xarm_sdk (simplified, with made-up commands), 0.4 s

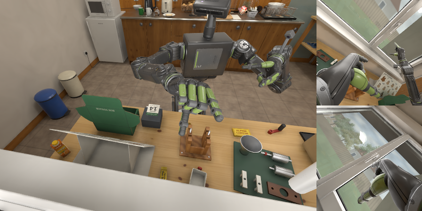R 760 -244 510, 95 -7 -32, 31 43 85, 72, tips 15 -12 123, 15 106 124, 6 44 74, -10 40 66, -21 39 60. L 462 62 425, 12 -98 -18, -99 -14 8, 72, tips 15 12 123, 15 -106 124, 6 -43 74, -10 -40 66, -21 -39 60. Base. Camera 943 -329 756, -70 1 -71, 3 100 -2
right.set_servo_cartesian([760.2, -244.5, 509.7, 110.6, 25.3, 95.1])
right.set_gripper_position(637)
right.move_thumb(15.1, -12.3, 123.0)
right.move_index(15.4, 105.6, 123.8)
right.move_middle(6.1, 43.8, 74.1)
right.move_ring(-9.7, 39.9, 66.3)
right.move_little(-21.4, 39.1, 59.7)
left.set_servo_cartesian([462.4, 61.9, 425.2, 155.3, -78.5, -57.9])
left.set_gripper_position(635)
left.move_thumb(15.1, 12.3, 123.0)
left.move_index(15.4, -105.5, 123.8)
left.move_middle(6.0, -43.3, 74.0)
left.move_ring(-9.7, -39.8, 66.2)
left.move_little(-20.8, -38.5, 59.9)
base.move(0.0, 0.0, 0.0)

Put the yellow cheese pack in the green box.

right.set_servo_cartesian([772.4, -220.6, 477.3, 127.5, 2.7, 87.7])
right.set_gripper_position(635)
right.move_thumb(14.9, -12.0, 123.1)
right.move_index(15.6, 105.6, 124.2)
right.move_middle(6.1, 43.8, 74.0)
right.move_ring(-9.8, 39.9, 66.1)
right.move_little(-21.3, 39.1, 59.7)
left.set_servo_cartesian([462.1, 61.6, 425.6, 155.7, -78.5, -58.3])
left.set_gripper_position(634)
left.move_thumb(15.0, 11.9, 123.1)
left.move_index(15.6, -105.6, 124.2)
left.move_middle(6.0, -43.3, 73.9)
left.move_ring(-9.8, -40.0, 66.0)
left.move_little(-20.5, -38.4, 59.9)
base.move(0.1, 0.0, 0.0)
